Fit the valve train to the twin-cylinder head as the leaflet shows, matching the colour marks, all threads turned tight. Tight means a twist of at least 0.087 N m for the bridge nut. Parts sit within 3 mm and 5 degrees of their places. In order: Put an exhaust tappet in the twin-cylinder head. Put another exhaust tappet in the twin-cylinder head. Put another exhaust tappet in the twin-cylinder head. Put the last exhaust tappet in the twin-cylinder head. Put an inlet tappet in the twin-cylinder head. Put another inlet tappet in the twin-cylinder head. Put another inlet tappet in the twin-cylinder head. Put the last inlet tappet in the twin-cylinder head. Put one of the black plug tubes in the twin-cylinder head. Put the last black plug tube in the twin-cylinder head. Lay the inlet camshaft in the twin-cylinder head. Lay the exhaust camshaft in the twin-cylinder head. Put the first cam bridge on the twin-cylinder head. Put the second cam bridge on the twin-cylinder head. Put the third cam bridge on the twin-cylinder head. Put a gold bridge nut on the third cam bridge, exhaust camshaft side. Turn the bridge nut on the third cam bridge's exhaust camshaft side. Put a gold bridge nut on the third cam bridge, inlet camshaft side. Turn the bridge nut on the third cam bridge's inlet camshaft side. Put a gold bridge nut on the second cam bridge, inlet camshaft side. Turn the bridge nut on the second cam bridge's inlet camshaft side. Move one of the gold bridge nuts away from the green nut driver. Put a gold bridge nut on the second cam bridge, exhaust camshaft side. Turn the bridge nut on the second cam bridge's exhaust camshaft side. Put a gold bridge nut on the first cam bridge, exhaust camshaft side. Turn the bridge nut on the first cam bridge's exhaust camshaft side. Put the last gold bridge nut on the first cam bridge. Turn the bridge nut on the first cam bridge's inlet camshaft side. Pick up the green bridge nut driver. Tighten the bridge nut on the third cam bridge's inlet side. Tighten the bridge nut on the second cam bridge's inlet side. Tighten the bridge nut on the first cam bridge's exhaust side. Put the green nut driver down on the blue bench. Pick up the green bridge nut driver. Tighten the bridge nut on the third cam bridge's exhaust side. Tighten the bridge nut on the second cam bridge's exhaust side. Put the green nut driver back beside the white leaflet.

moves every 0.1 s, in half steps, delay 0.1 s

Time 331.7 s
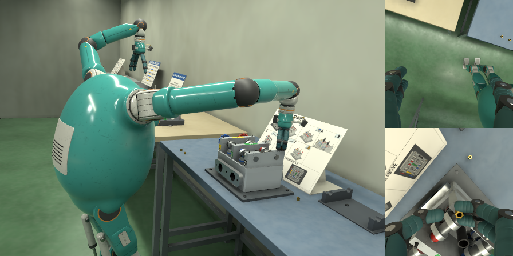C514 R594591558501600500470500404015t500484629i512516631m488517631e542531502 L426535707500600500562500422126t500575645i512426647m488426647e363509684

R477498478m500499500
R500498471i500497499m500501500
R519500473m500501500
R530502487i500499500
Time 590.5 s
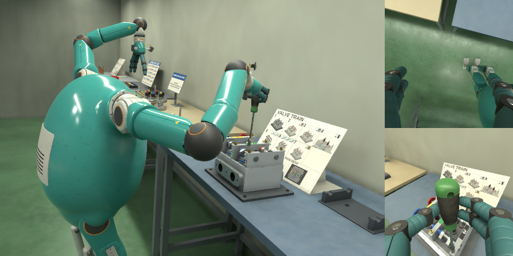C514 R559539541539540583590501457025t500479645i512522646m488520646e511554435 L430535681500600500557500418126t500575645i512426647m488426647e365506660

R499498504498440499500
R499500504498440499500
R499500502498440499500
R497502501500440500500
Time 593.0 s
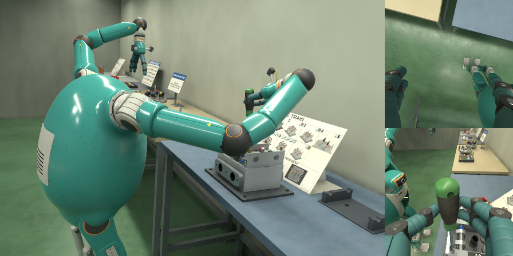C514 R556544543450543576584501554025t500479645i512522646m488520646e533559464 L430535682500600500557500418126t500575645i512426647m488426647e365506660

R504502495
R504502495
R505502493
R505502493
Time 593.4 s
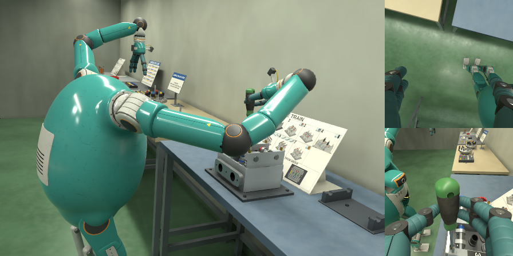C514 R557543542450543576584501554025t500479645i512522646m488520646e533559464 L430535682500600500557500418126t500575645i512426647m488426647e365506660

R505500493500506500500
R504500495500514500500
R502502494498522499500
R501502496498530499500
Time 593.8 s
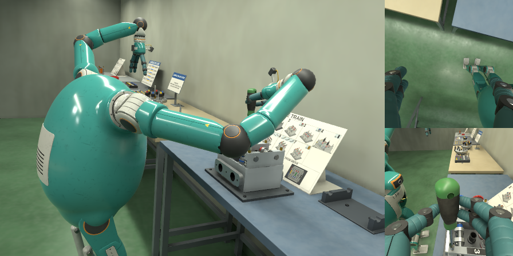C514 R558543541456542579588501548025t500479645i512522646m488520646e532559461 L430535682500600500557500418126t500575645i512426647m488426647e365506660

R501500498500534500500
R500500500500534500500
R500500500500534500500
R500498500500534500500
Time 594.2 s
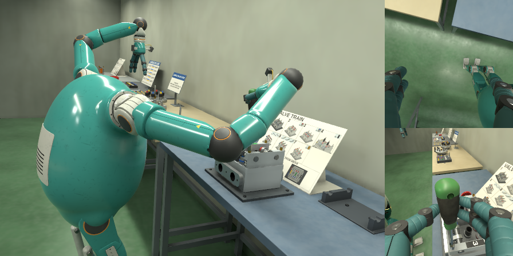C514 R559544541477543588597501525025t500479645i512521646m488520646e525559450 L430535682500600500557500418126t500575645i512426647m488426647e365506660

R500498500500536500500
R500500500498534499500
R498500499498534499500
R500502500500536500500
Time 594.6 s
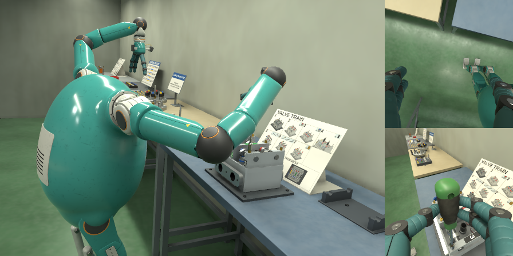C514 R559543541501543590600501499025t500479644i512522646m488520646e517557441 L430535682500600500557500418126t500575645i512426647m488426647e365506660

R501502498500536500500
R501502498500534500500
R502502501500536500500
R502500501498536499500
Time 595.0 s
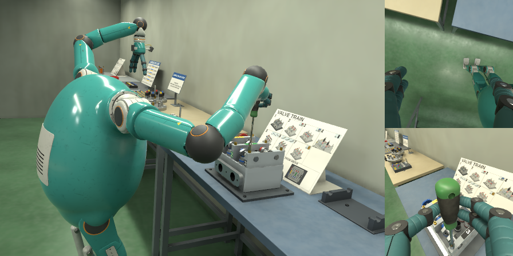C514 R560543540524542587596501473025t500479644i512522646m488521646e511555435 L430535682500600500557500418126t500575645i512426647m488426647e365506660

R500500500498530499500
R500502500500522500500
R500502500500514500500
R501500498499512502500
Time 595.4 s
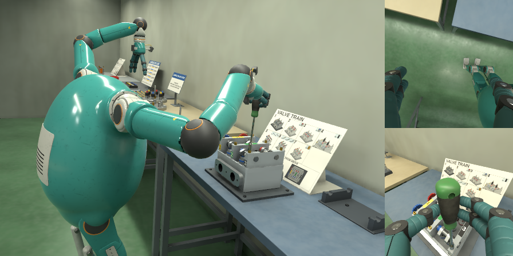C514 R560543540541542581589501454025t500479644i512522646m488520646e508551433 L430535682500600500557500418126t500575645i512426647m488426647e365506660

R501500498499512502500
R500500500500512500500
R500502500498516499500
R500502500498526499500
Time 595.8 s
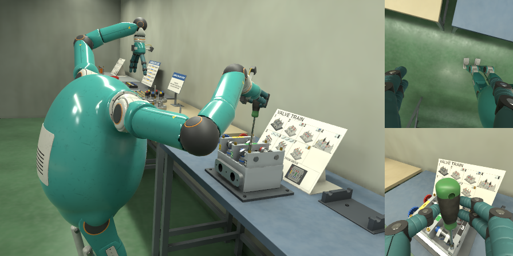C514 R560543540548542577584501446025t500479644i512522646m488520646e508549432 L430535682500600500557500418126t500575645i512426647m488426647e365506660

R500500500500534500500
R500500500500536500500
R500500500500536500500
R500500500500534500500
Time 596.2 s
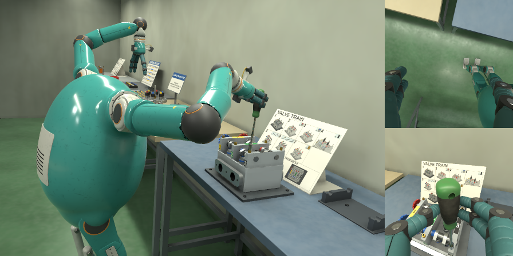C514 R561543540566542562569501427025t500479644i512522646m488520646e508542434 L430535682500600500557500418126t500575645i512426647m488426647e365506660

R500500500500526500500t500525489m500476489
R498500499500514500500
hold
R500500500
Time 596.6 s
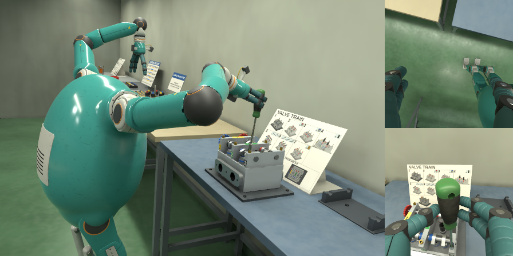C514 R561543540575542551556501417025t500479644i512522646m488520646e508532437 L430535682500600500557500418126t500575645i512426647m488426647e365506660

hold
hold
R498500499500498500500
R493500495501494496500
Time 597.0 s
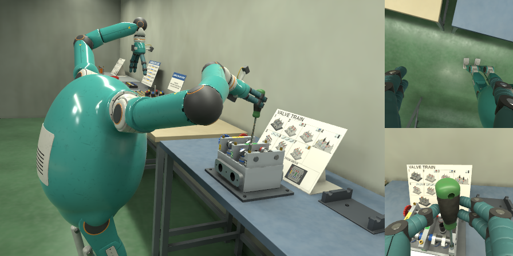C514 R561543540575542552556501417025t500479644i512522646m488520646e508532437 L430535682500600500557500418126t500575645i512426647m488426647e365506660

R490500492502492494500
R490500492504494495500
R495496496503496497500
R498494499
